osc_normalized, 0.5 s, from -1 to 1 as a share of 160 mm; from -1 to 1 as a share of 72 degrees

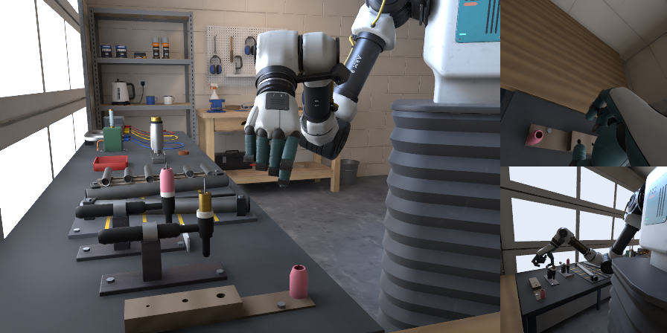R 483 -280 172, 5 -3 -100, 94 35 3, 23, tips 16 21 107, 17 74 108, 7 43 74, -10 40 66, -21 39 59. Base. Camera 1029 -102 320, -90 -38 -20, -38 92 0

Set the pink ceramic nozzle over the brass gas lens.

[0.011, 0.154, -0.373, 0.014, 0.031, 0.262, 0.53, 0.000, 0.000, 0.000, 0.000, 0.000, 0.000, 0.000, 0.000, 0.000, 0.000, 0.000, 0.000, 0.000, 0.000, 0.000, 0.000, 0.000, 0.000]
